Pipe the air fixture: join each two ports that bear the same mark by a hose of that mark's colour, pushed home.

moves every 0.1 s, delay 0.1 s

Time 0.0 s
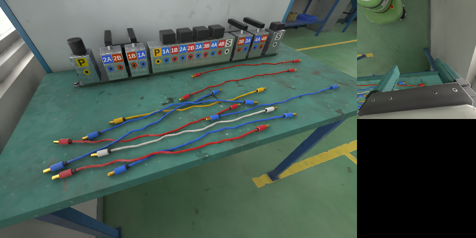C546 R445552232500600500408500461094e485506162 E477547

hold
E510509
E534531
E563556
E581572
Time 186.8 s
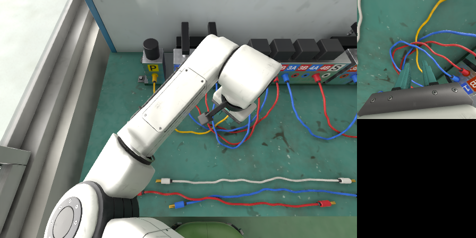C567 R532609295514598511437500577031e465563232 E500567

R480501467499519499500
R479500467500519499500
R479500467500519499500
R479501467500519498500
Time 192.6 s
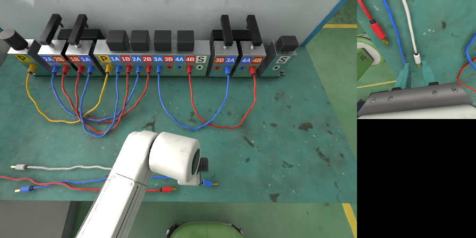C567 R510624259524597499504500600031e462560185 E500567

hold
R499509502500499500500
R499519503
R499521502500499501500
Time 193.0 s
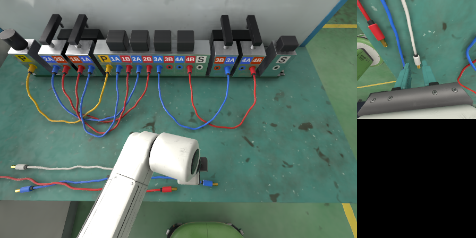C567 R510628260524597499504500600031e463562185 E500567

R500517501
R499510500
hold
R500500500
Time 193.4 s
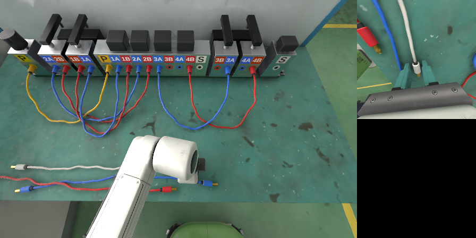C567 R510633260524597499503500600031e464564186 E500567

R500500500501500500470
hold
R500499500500500500500
hold
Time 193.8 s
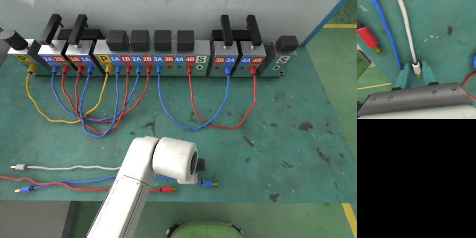C567 R510633260524597500503500600031e464564185 E500567

hold
hold
hold
hold
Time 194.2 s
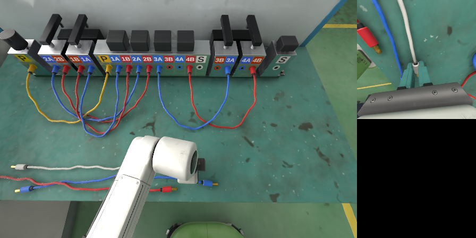C567 R510633260524597499503500600015e464564185 E500567

R501498500
R503486502500499500500
R506474506500497500500
R517475516499491501500
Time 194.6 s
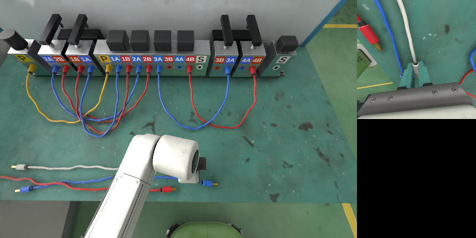C567 R511628261524597500501500600015e463562187 E500567

R529483527499484502500
R536489533499481503500
R537491534499480503500
R537492534499480502500
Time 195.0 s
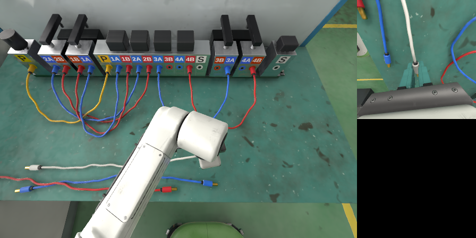C567 R524622274519598503476501597015e464569205 E500567

R537492535500480502500
R537491535500480502500
R537491534500480501500
R536492534501480501500
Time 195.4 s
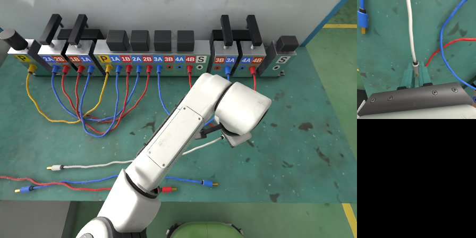C567 R540618288515599508449501586015e471576228 E500567

R536492534501480501500
R537492534501480501500
R537492534501479500500
R536492534502479500500e532501544
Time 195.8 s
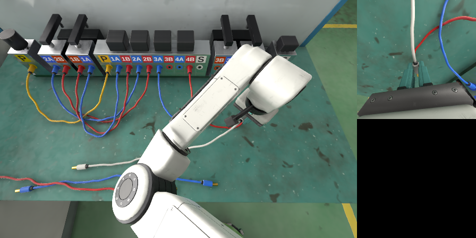C567 R555615303511599512426500568015e484580249 E500567

R536492533502480500500e527488546
R536491534502481500500e528484545
R536491535502480500500e533489540
R536492534502480499500e537493535
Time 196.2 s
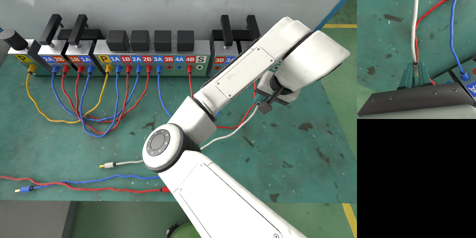C567 R571612317506598517410498544015e497575267 E500567

R536492534503480499500e538492532
R536491534503480499500
R536493534503481499500
R533501535503482498500
